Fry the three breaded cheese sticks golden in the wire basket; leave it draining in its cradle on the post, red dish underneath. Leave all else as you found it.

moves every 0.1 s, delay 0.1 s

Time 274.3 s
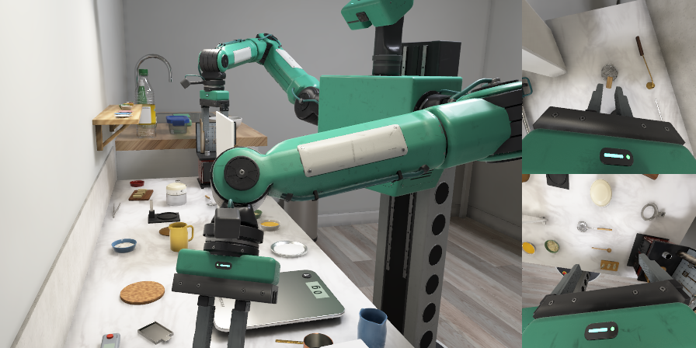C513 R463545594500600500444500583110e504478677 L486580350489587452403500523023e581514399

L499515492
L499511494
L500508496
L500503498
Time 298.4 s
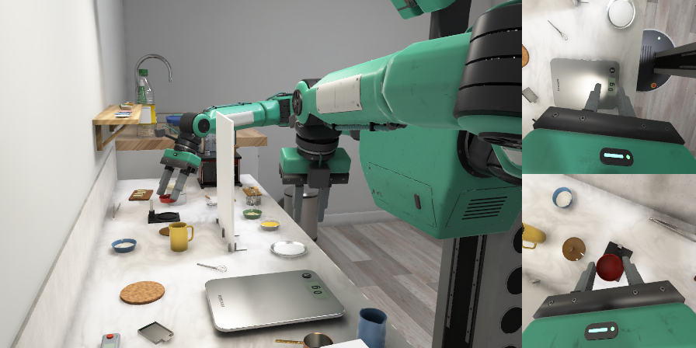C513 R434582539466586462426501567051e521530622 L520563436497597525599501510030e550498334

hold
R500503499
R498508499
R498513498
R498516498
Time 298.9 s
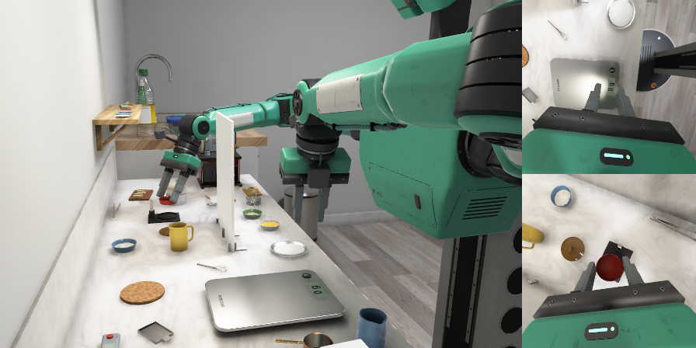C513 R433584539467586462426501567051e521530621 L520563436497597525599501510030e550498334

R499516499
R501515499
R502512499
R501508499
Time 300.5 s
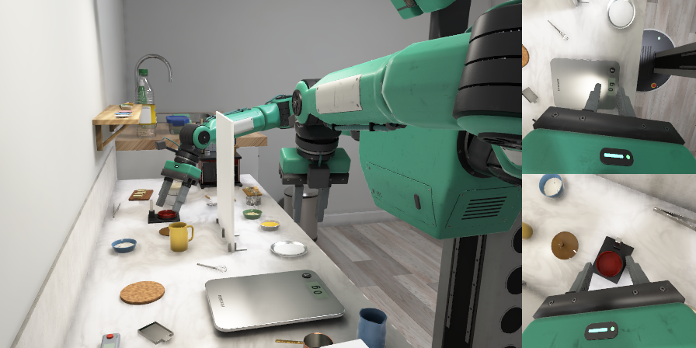C513 R434589540466587463426500567063e521532621 L520563436497597525599501510030e550498334

R504471527501519498500
R502470536502528497473
R500472542503532497500
R499475545503534497500
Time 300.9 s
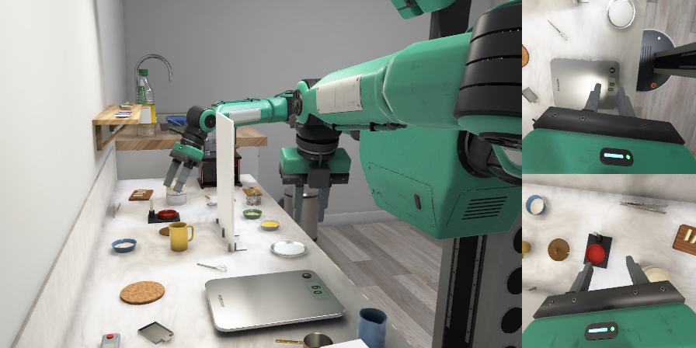C513 R435577553460588476450501587053e528528625 L520563436497597525599501510030e551498334

R497481547502535496500
R496487548501535496500
R494492549500535496500
R494496549500535496500
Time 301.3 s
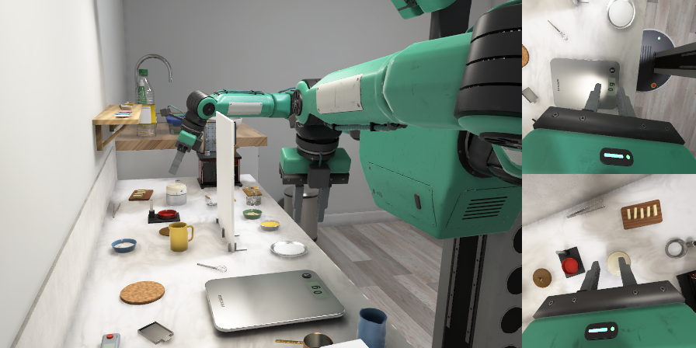C513 R432571574459591499499500600036e531527627 L520563436497597525599501510030e551498334

R495500549500536496500
R495503549499536496500
R496508549498535496500e490500497
R497512549498535497500e489500496
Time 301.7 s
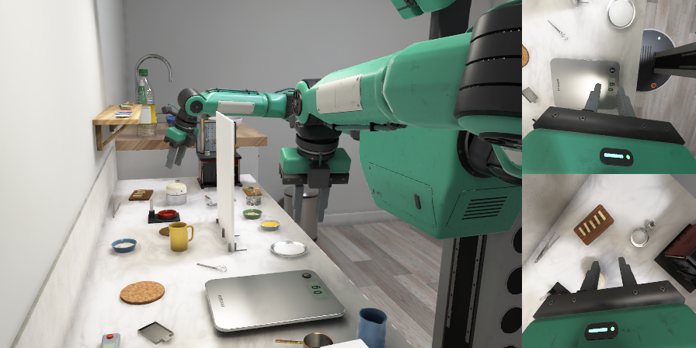C513 R429572595469594517549501587036e529527626 L520563436497597525599501510030e551498334

R497516548498535498500e488501496
R498519547498534498500e486504495
R499521544498532498500e486503495
R499521538498529499500e486505493
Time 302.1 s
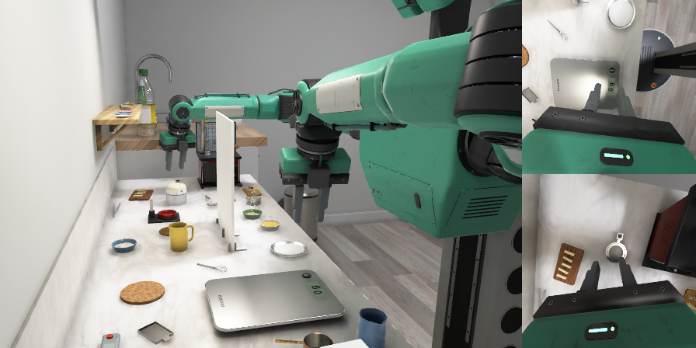C513 R426580615485596525586500552036e525527624 L520563436497597525599501510030e550498334

R499516528498522500500
R501511519499514500500
R501504509500507500500
hold
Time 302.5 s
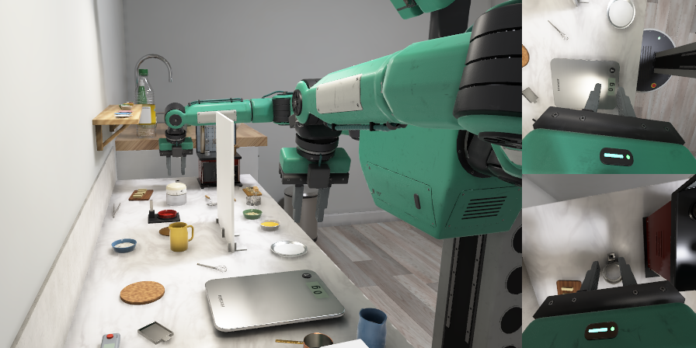C513 R425587626493597525597500525036e521529622 L520563436497597525599501510030e551498334

hold
hold
R503505502500502500490
R504511504500504500500
R504517506
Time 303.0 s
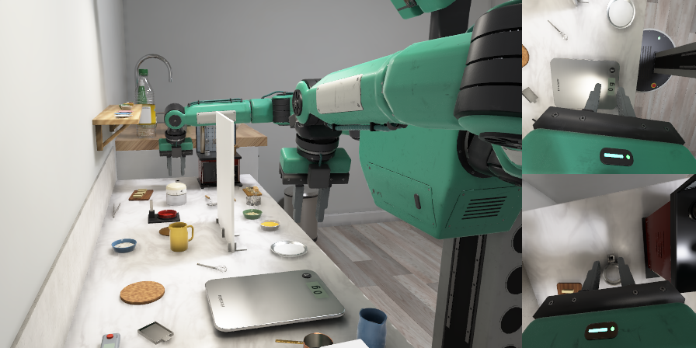C513 R425587626494597525597500524026e521529622 L520563436497597525599501510030e551498334

R502519505500501500500
R501516504
R501511502
R501505501
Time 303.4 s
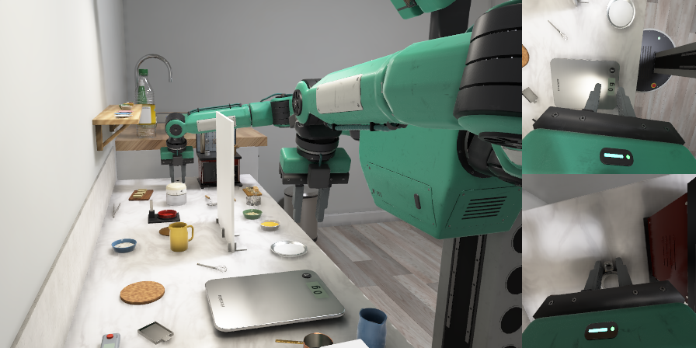C513 R426595629495597525598500521026e521531621 L520563436497597525599501510030e551498334

hold
hold
R501498499500500500494
hold
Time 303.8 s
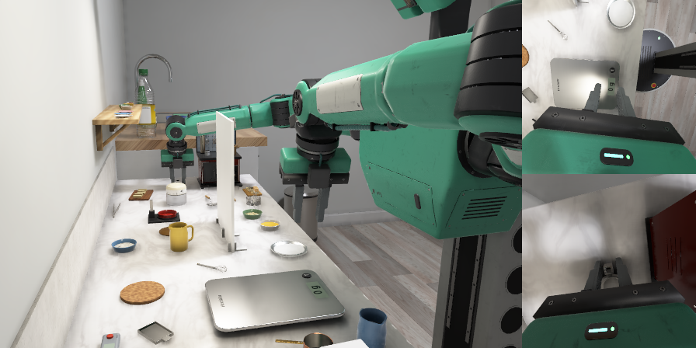C513 R426597629495597525598500521026e521531621 L520563436497597525599501510030e551498334

R501498499500500500494
hold
R501498500500500501495
hold
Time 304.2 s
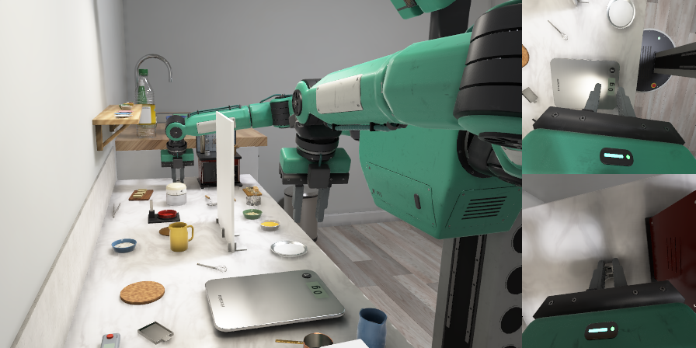C513 R426597629495597525598500521015e520531621 L520563436497597525599501510030e551498334

R501499499500500500495
R501499499
hold
hold
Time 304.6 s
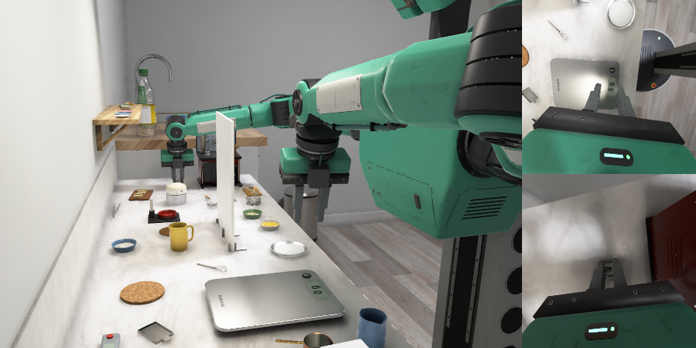C513 R425597629495597525598500521014e521531621 L520563436497597525599501510030e551498334

R501490497
R501481494
R501473485500495500500
R500470475500490500500
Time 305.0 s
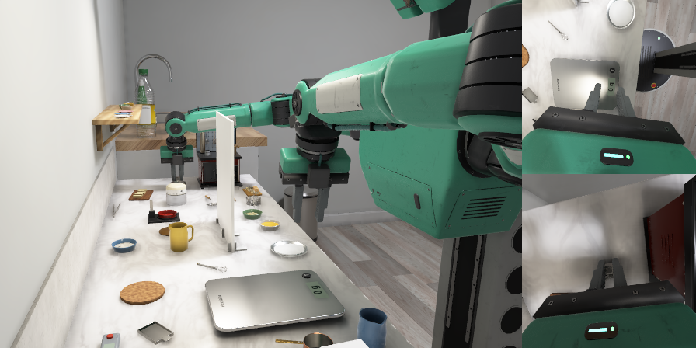C513 R426592628495597525598500521014e521530621 L520563436497597525599501510030e551498334

R497470463500482500500
R495473454499476500500
R496478447499472499500
R496481444499471499500
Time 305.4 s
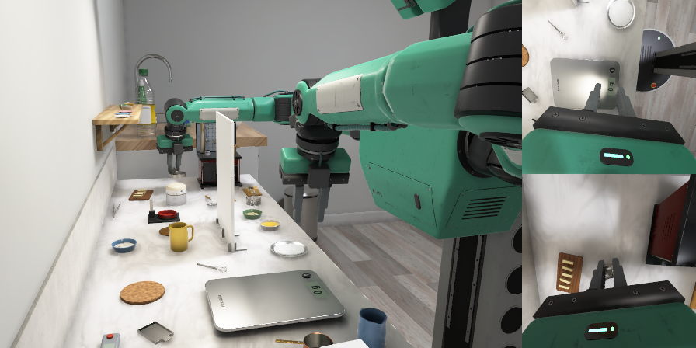C513 R425581611487597522587500548014e522529622 L520563436497597525599501510030e551498334

R497486442500471500500e491497496
R498489442499472500500e489497495
R498491442499472500500e486499493
R498492442499471500500e483500491
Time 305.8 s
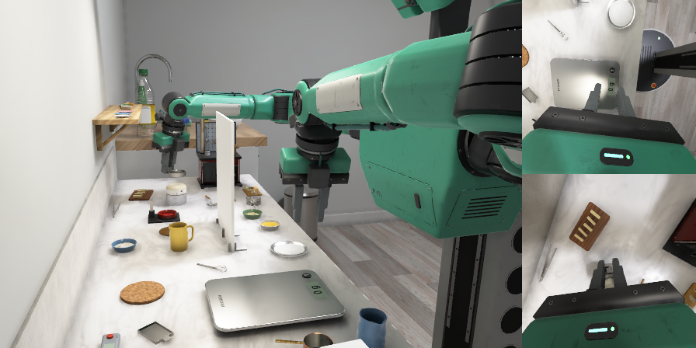C513 R425575587480597515560500580014e519528621 L520563436497597525599501510030e550498334

R498495441500471500500
R498498440500471500500
R497502441500471500500
R496506443499472500500
